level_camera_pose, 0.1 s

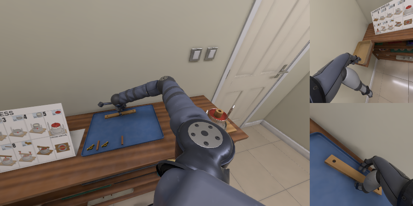R -270 565 587, 0 100 0, -30 0 95, 40, tips 15 19 125, 24 74 125, 6 74 125, -10 40 66, -21 39 60. L -463 207 -343, 0 100 0, 85 0 -52, 96, tips 15 12 123, 21 -106 124, 4 -106 125, -13 -107 122, -28 -104 102. Base. Head -59 39. Camera 1442, 0 63 78, 100 0 0
R433641397500600500470500595040t500500500i500500500m500500500r500500500l500500500 L384552164500600500585500448096t500500500i500500500m500500500r500500500l500500500 B500500500 E500500

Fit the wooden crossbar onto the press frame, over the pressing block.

R433643396500600500470500595040r500500501l501500500
